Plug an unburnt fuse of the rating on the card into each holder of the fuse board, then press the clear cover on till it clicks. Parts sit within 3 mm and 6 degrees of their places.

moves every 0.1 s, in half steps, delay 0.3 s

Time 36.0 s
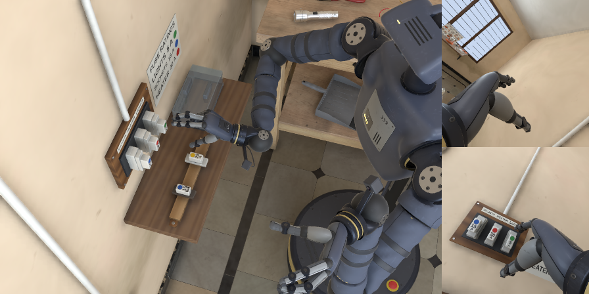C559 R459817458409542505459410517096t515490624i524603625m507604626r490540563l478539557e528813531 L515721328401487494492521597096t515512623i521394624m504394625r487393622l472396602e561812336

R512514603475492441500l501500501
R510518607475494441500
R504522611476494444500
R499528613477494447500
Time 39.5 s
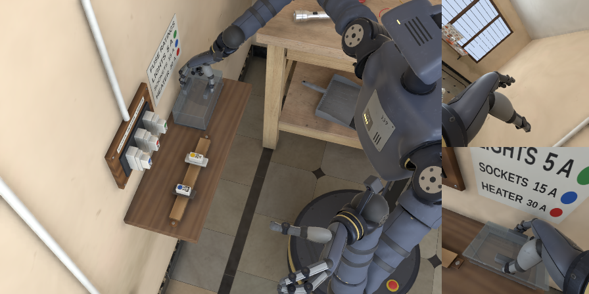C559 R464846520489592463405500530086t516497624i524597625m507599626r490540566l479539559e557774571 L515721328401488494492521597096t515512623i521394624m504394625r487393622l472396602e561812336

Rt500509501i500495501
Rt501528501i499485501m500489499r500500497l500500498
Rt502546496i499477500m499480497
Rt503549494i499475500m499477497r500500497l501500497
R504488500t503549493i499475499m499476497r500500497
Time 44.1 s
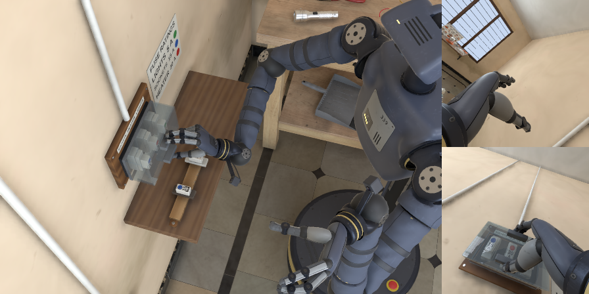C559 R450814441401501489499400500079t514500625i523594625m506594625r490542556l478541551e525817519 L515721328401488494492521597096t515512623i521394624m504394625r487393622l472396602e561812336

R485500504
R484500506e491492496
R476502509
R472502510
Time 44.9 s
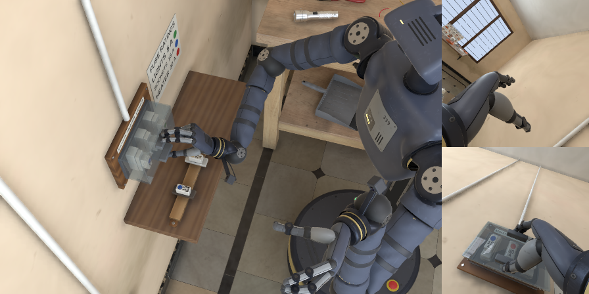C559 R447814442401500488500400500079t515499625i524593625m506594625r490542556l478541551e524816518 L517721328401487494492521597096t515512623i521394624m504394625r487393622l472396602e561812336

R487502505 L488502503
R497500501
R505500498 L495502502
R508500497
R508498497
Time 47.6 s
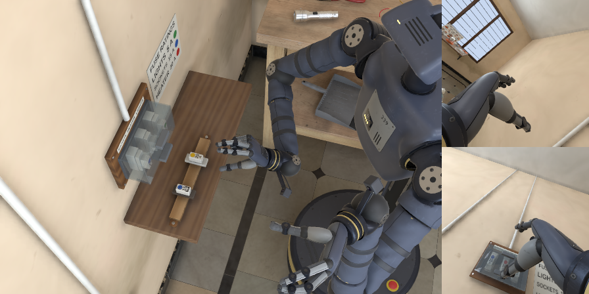C559 R486812430401500490500400500096t515488623i524606624m506606625r490540566l479539559e532826515 L516721328401488494492521597096t515512623i521394624m504394625r487393622l472396602e561812336

hold
hold
hold
hold
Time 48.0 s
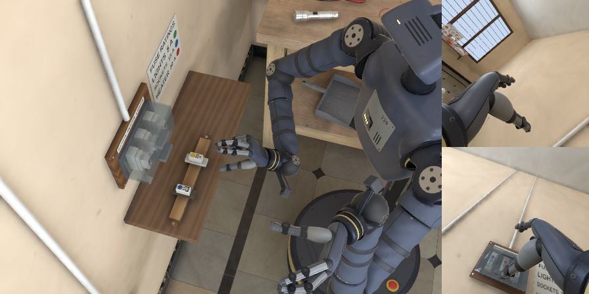C559 R486812430401500490500400500096t515488623i524606624m506606625r490540566l479539559e532826515 L515721328401488494492521597096t515512623i521394624m504394625r487393622l472396602e561812336

hold
hold
hold
hold
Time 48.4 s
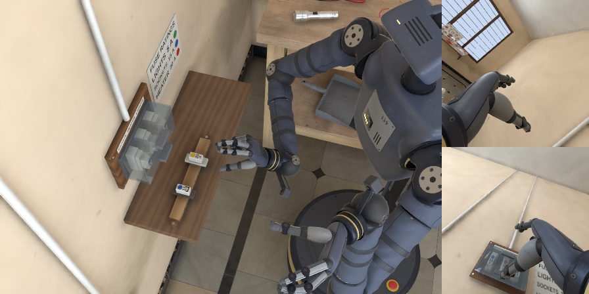C559 R486812430401500489500400500096t515488623i524606624m506606625r490540566l479539559e532826515 L515721328401488494492521597096t515512623i521394624m504394625r487393622l472396602e561812336

done
